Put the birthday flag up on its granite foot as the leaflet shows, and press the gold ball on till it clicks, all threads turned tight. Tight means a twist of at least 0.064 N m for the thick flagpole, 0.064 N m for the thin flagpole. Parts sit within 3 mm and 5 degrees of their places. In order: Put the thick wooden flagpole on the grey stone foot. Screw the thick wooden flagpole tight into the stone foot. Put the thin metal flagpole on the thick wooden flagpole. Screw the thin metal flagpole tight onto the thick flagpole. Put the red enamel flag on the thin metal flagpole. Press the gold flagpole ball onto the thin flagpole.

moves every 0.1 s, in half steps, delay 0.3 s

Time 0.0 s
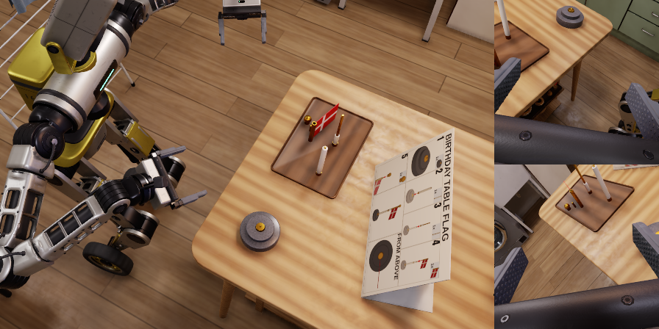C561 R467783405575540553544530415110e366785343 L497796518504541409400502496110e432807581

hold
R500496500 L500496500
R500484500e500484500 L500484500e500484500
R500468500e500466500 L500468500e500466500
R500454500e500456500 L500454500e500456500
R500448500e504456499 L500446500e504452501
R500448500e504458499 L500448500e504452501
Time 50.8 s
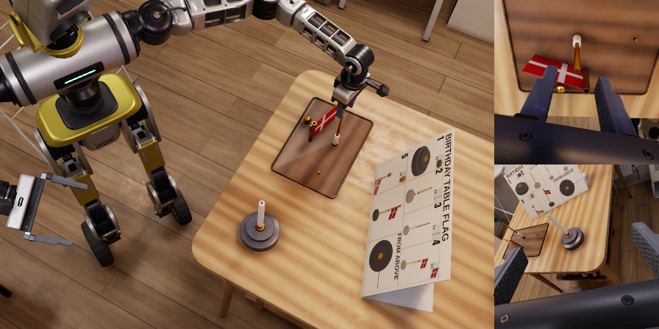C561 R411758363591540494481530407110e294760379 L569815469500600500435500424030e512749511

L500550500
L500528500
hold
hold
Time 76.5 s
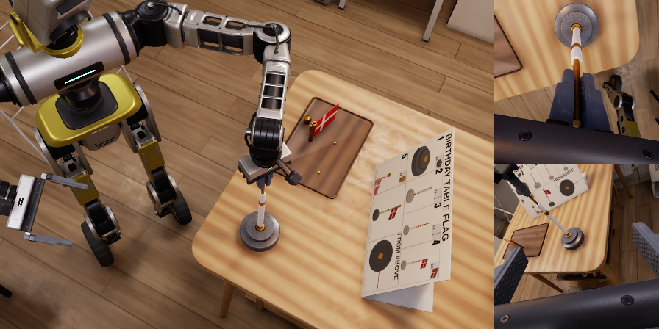C561 R411758363591540494481530407110e294759379 L509782395500600500405500470007e514739466

L500500498498620500500
L500500500498622500500
L500500500498622501500
L500500500498620501500
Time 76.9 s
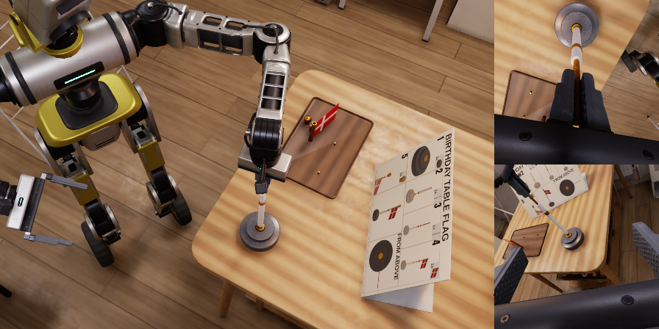C561 R411758363591540494481530407110e294759379 L509782395500600500416500554007e514739465

L500500500498620500500
L500500500500620500500e500494502
L500500498500620502500
L500500498500622500500
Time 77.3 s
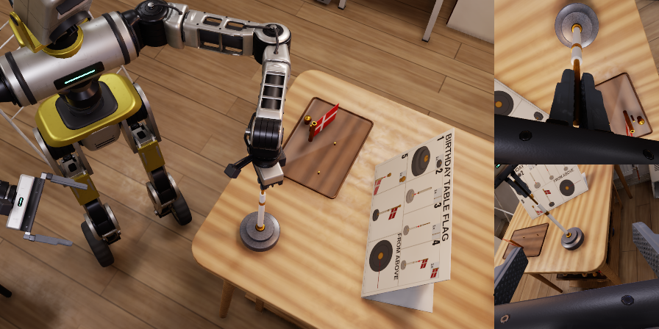C561 R411758363591540494481530407110e294759379 L509782395500600500489500599007e514740466

L500500500500622500500
L500500500498620500500
L500500500500618500500
L500500498500582500500
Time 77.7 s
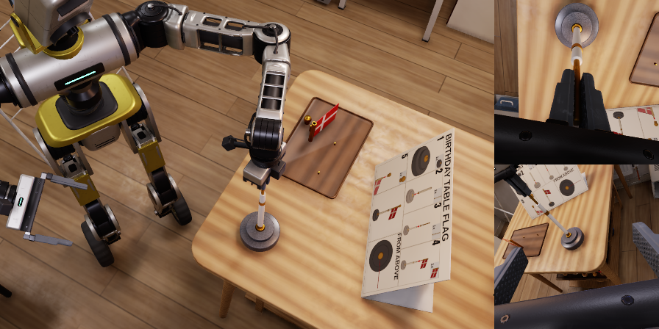C561 R411758363591540494481530407110e294760379 L509782395500600500570500571007e514739466

L500500500500534500500
hold
hold
L500500500500500500510
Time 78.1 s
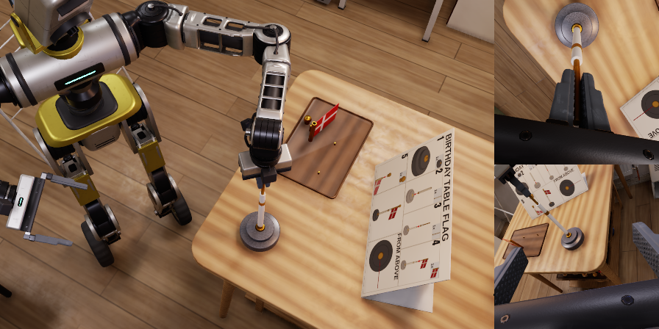C561 R411758363591540494481530407110e294760379 L509782395500600500598500520007e514740466

L500500500500500500509
L500500500500496500500
L500500500500460500500
L500500500500414502500
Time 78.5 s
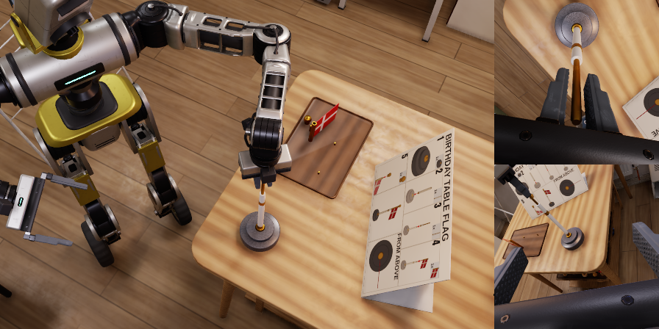C561 R411758363591540494481530407110e294760379 L509782395500600500598500520016e514740466

L500502500500386502500e501494504
L502502500500380500500
L500500500502380500500
L500500500502380500500
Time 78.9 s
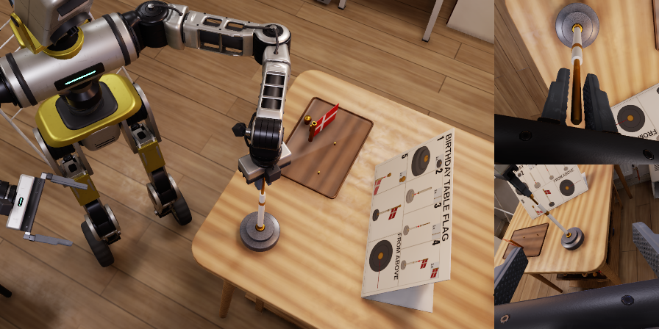C561 R411758363591540494481530407110e294760379 L509783395499600499575501567016e514740466

L500500500500378500500
L500500500500378500500
L500500500500380502500
L500500500500380500500
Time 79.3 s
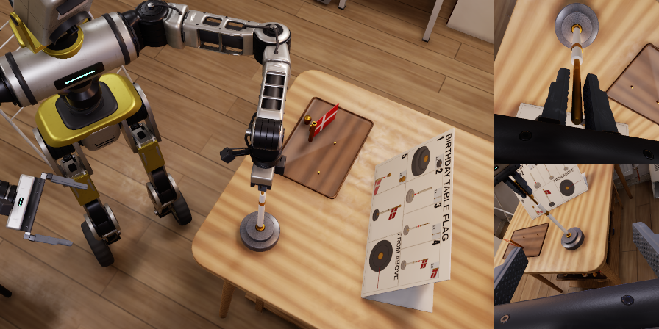C561 R411758363591540494481530407110e294760379 L509783394500600500496500600016e514739466

L500500500500380500500
L500500500500380500500e500494500
L500500500500378500500
L500500500500378500500
